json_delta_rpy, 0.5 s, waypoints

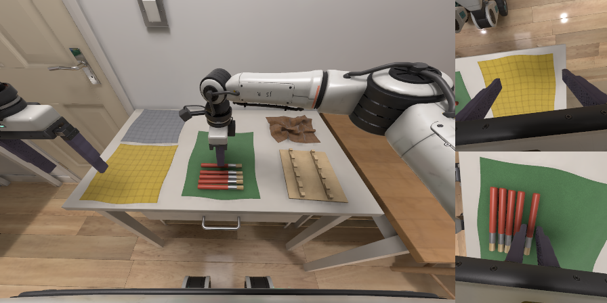R 483 24 846, 0 0 -100, 100 -1 0, 20. L 380 394 942, 0 0 -100, 0 100 0, 128. Base. Head 0 48. Camera 149 0 1259, 67 0 -74, 0 -100 0

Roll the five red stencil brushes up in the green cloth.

{"right": {"position": {"x": -22.0, "y": -24.1, "z": 15.5}, "rotation": {"roll": 0.0, "pitch": 0.4, "yaw": -0.4}, "grip": 0.25}}
